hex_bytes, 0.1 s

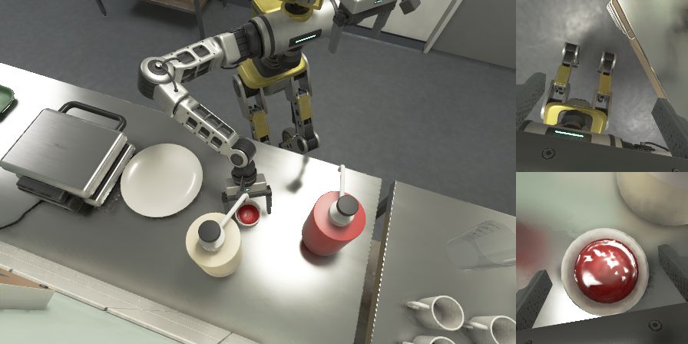R -10 850 279, 9 87 -48, -98 0 -17, 110. L 235 481 583, 0 100 0, -90 0 -44, 110. Camera 1758, 2 90 44, 100 -2 0

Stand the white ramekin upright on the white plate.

7FF7F980E800800800000800800800800800800000
